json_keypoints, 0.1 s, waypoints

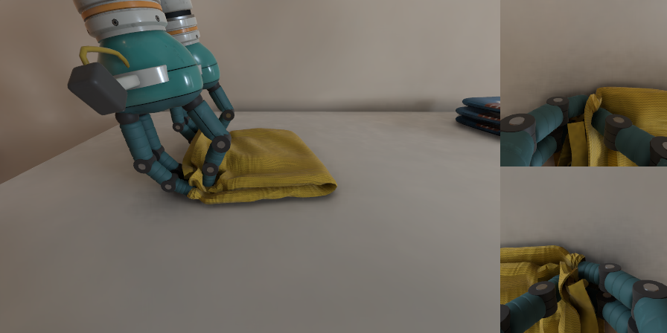R 392 71 818, 4 -18 -98, -5 98 -18, 3, tips 0 -19 145, 12 2 146, -12 0 146. L 532 75 819, 17 -14 -98, 5 -99 15, 0, tips 0 13 144, 12 -2 146, -12 -6 145. Base. Head 0 29. Camera 187 0 947, 88 0 -48, 0 -100 0
{"right": {"points": [387.7, 92.6, 936.0, 393.0, 59.8, 820.1, 392.0, 82.5, 815.9], "thumb": [0.0, -19.0, 144.7], "index": [11.5, 2.2, 145.5], "middle": [-11.5, 0.4, 145.7]}, "left": {"points": [512.1, 92.3, 936.1, 532.5, 65.1, 820.6, 531.5, 85.2, 817.5], "thumb": [0.0, 13.3, 144.4], "index": [11.5, -2.1, 145.8], "middle": [-11.5, -6.2, 145.3]}, "base": [0.0, 0.0, 0.000], "head": [0.000, 0.498]}

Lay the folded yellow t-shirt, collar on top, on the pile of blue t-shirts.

{"right": {"points": [388.1, 88.6, 948.1, 393.0, 57.4, 831.9, 392.0, 77.0, 828.3], "thumb": [0.0, -3.6, 138.6], "index": [11.5, -7.7, 140.9], "middle": [-11.5, -10.8, 140.1]}, "left": {"points": [512.6, 89.0, 946.4, 532.5, 62.8, 830.5, 531.6, 83.4, 827.6], "thumb": [0.0, -1.7, 137.4], "index": [11.5, 8.0, 140.7], "middle": [-11.5, 3.8, 140.3]}, "base": [0.0, 0.2, 0.000], "head": [0.002, 0.493]}
